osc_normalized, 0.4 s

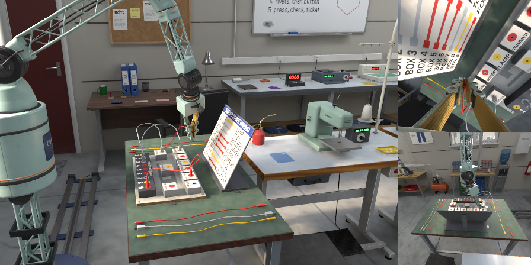R 805 158 961, 9 35 -93, -92 -33 -21, 10. Base. Camera 489 -1459 1556, 20 92 -34, 98 -21 0

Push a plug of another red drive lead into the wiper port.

[-0.193, -0.203, -0.098, 0.277, 0.236, -0.286, 1.00, 0.000, 0.000, 0.000]
